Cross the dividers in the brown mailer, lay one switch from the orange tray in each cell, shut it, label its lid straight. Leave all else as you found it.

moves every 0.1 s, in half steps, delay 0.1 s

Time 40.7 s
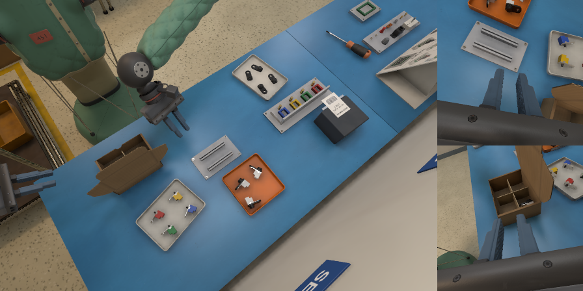C569 R397661288577550541547500412020e234662288 L485670325552574457436500423019e511623463

L602510483501486502500e505516496
L597510472502488503500e502518479
L596514465504488505500e499522463
L594514462504488505500e497520457
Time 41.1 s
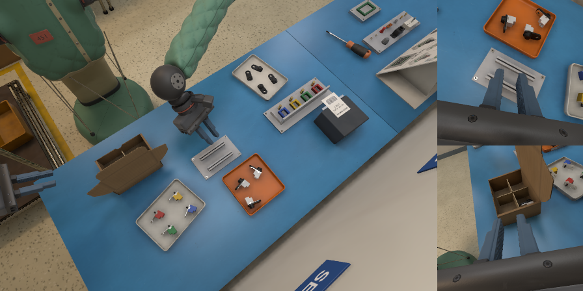C569 R397661288577550541547500412020e234662288 L504673320554576462442500418019e512625463

L589514462502490506500e496520455
L573510470502492506500
L556506478502492503500
L530500490
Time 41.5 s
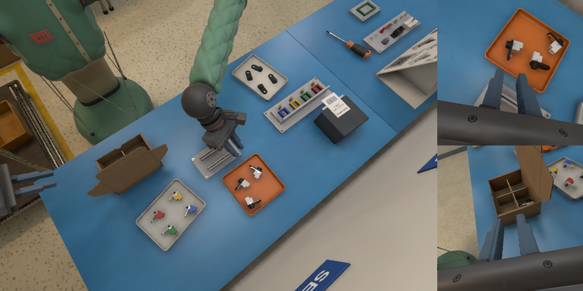C569 R397661288577550541547500412020e234662288 L522677312553579469449500414019e511628456

hold
L500496503
hold
L501500502
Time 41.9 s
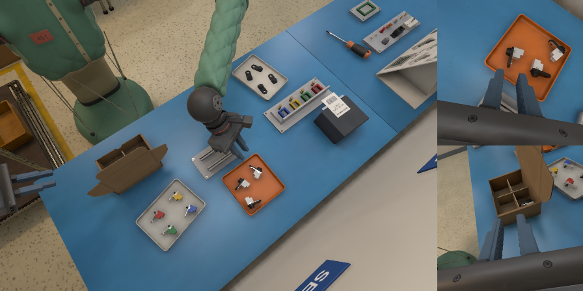C569 R397661288577550541547500412020e234662288 L524677311553579469450500413019e511629454

L510514497500502500500
L521528492
L529540485498504501500
L532546483
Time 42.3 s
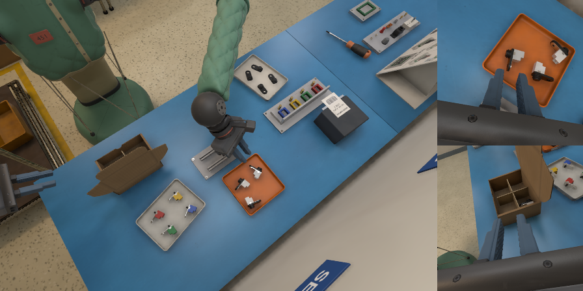C569 R397661288577550541547500412020e234662288 L527681309553579469449500414019e511631453

L529542485e498526471
L524534489500502500500
L518526491
L516524495
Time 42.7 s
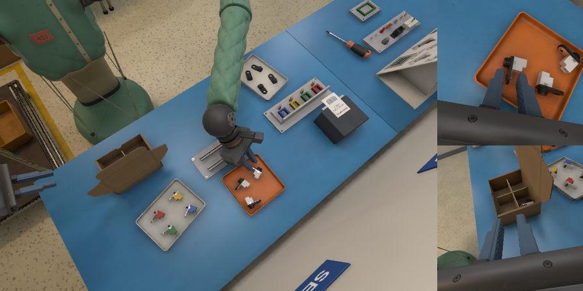C569 R397661288577550541547500412020e234662288 L534691306552579468447500415019e512636450

L509514498
hold
L501496502
hold
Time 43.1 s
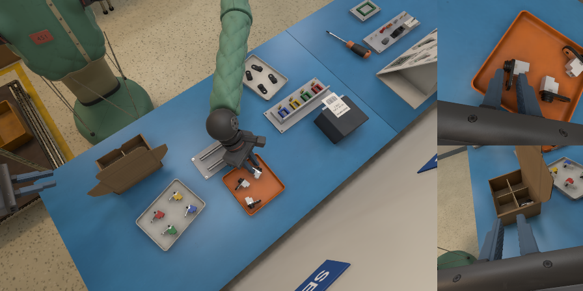C569 R397661288577550541547500412020e234662288 L535693305552579468447500415019e512637449

L500496503500500500480
hold
hold
hold
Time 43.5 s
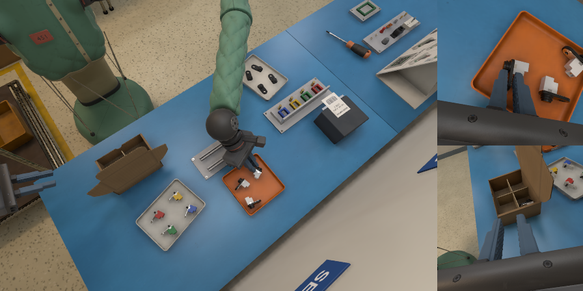C569 R397661288577550541547500412020e234662288 L535693305552579468447500415005e512637449

hold
hold
L500494503
L495472506
L488444511
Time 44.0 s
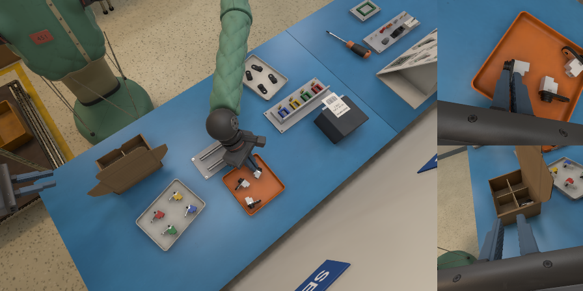C569 R397661288577550541547500412020e234662288 L535692305552579468447500415004e512637449

L479426516
L469420519e492468499
L451428525499502498500e493468508
L430446533498506497500e498476517
